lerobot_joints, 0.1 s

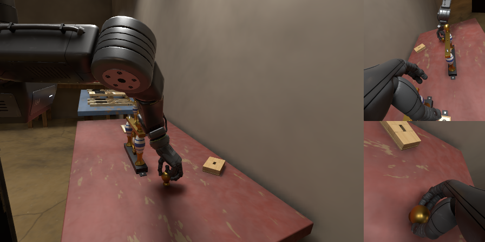R joints 98 29 -129 107 59 -64 121, 494 -135 35, -17 10 -98, 85 -49 -20, 30, tips 12 15 104, 19 58 104, 4 57 101, -8 34 56, -18 33 50. L joints 45 100 -40 98 136 -80 -45, 370 424 277, -22 -19 -96, -64 77 0, 58, tips 12 -4 104, 20 -74 105, 5 -74 105, -8 -34 56, -18 -33 50. Torso joints 719. Camera 336 -674 386, 33 91 -27, 94 -32 7
{"right_j1.pos": 98.1, "right_j2.pos": 28.8, "right_j3.pos": -129.5, "right_j4.pos": 106.7, "right_j5.pos": 59.0, "right_j6.pos": -64.2, "right_j7.pos": 120.7, "right_grip.pos": 37, "right_thumb_x.pos": 12.0, "right_thumb_y.pos": 15.3, "right_thumb_z.pos": 103.9, "right_index_x.pos": 19.5, "right_index_y.pos": 57.8, "right_index_z.pos": 104.1, "right_middle_x.pos": 3.7, "right_middle_y.pos": 57.2, "right_middle_z.pos": 100.8, "right_ring_x.pos": -8.0, "right_ring_y.pos": 33.9, "right_ring_z.pos": 55.7, "right_little_x.pos": -17.6, "right_little_y.pos": 33.2, "right_little_z.pos": 50.2, "left_j1.pos": 44.9, "left_j2.pos": 99.8, "left_j3.pos": -40.2, "left_j4.pos": 97.8, "left_j5.pos": 135.5, "left_j6.pos": -80.2, "left_j7.pos": -45.2, "left_grip.pos": 72, "left_thumb_x.pos": 12.4, "left_thumb_y.pos": -3.9, "left_thumb_z.pos": 104.1, "left_index_x.pos": 19.5, "left_index_y.pos": -74.3, "left_index_z.pos": 105.5, "left_middle_x.pos": 4.9, "left_middle_y.pos": -74.5, "left_middle_z.pos": 105.0, "left_ring_x.pos": -8.3, "left_ring_y.pos": -33.7, "left_ring_z.pos": 55.5, "left_little_x.pos": -17.9, "left_little_y.pos": -33.0, "left_little_z.pos": 50.3, "t1.pos": 719.3}

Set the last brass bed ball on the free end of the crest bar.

{"right_j1.pos": 100.4, "right_j2.pos": 29.8, "right_j3.pos": -128.5, "right_j4.pos": 108.5, "right_j5.pos": 60.9, "right_j6.pos": -65.6, "right_j7.pos": 119.5, "right_grip.pos": 18, "right_thumb_x.pos": 12.4, "right_thumb_y.pos": 20.8, "right_thumb_z.pos": 103.6, "right_index_x.pos": 19.2, "right_index_y.pos": 55.7, "right_index_z.pos": 103.7, "right_middle_x.pos": 3.4, "right_middle_y.pos": 54.9, "right_middle_z.pos": 100.1, "right_ring_x.pos": -8.0, "right_ring_y.pos": 33.9, "right_ring_z.pos": 55.8, "right_little_x.pos": -17.9, "right_little_y.pos": 33.2, "right_little_z.pos": 49.4, "left_j1.pos": 44.9, "left_j2.pos": 99.9, "left_j3.pos": -40.2, "left_j4.pos": 97.8, "left_j5.pos": 135.6, "left_j6.pos": -80.2, "left_j7.pos": -45.3, "left_grip.pos": 72, "left_thumb_x.pos": 12.6, "left_thumb_y.pos": -3.9, "left_thumb_z.pos": 104.1, "left_index_x.pos": 19.5, "left_index_y.pos": -74.1, "left_index_z.pos": 105.5, "left_middle_x.pos": 4.3, "left_middle_y.pos": -74.0, "left_middle_z.pos": 105.2, "left_ring_x.pos": -8.4, "left_ring_y.pos": -33.8, "left_ring_z.pos": 54.8, "left_little_x.pos": -17.5, "left_little_y.pos": -32.2, "left_little_z.pos": 50.4, "t1.pos": 719.3}
